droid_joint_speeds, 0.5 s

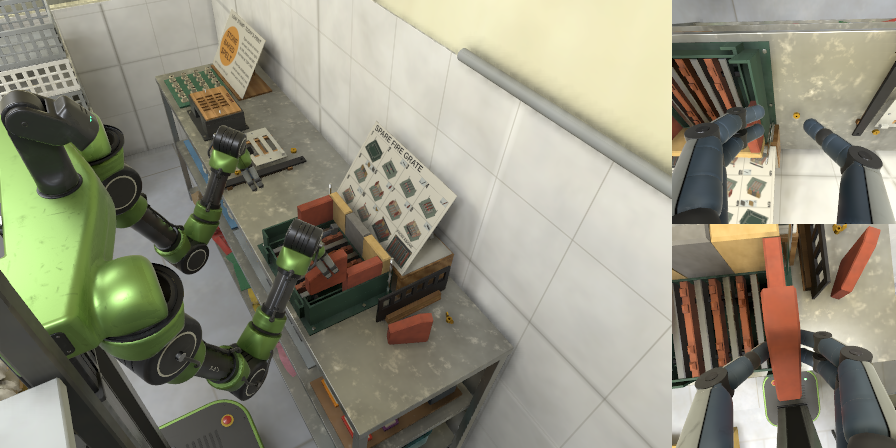R joints -28 17 120 22 -99 121, 534 27 221, 40 -6 -92, -2 -100 6, 24, tips 0 -21 145, 12 21 146, -12 21 147. L joints 24 15 130 -28 -108 -131, 484 431 246, 29 -3 -96, 10 99 0, 43, tips 0 30 145, 12 -29 146, -12 -29 146. Torso joints 678. Base. Camera 142 -734 1247, 34 62 -71, 88 -48 1

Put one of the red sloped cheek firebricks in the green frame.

[0.00, -0.13, -0.10, -0.01, 0.21, -0.09, 0.93, 0.000, 0.000, 0.000, 0.000, 0.000, 0.000, 0.000, 0.000, 0.000, 0.00, 0.00, 0.00, 0.00, 0.00, 0.00, 0.66, 0.000, 0.000, 0.000, 0.000, 0.000, 0.000, 0.000, 0.000, 0.000, 0.000, 0.000, 0.000, 0.000]
